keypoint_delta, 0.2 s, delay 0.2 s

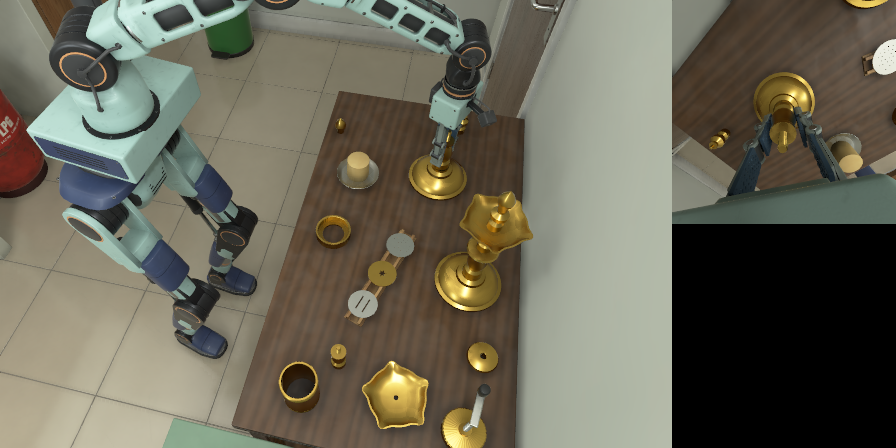R 232 838 730, 1 100 1, -62 1 -79, 36. Base. Camera 932, -1 84 54, 100 1 0

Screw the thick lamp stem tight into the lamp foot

R503501499515500459488500539 B500500500
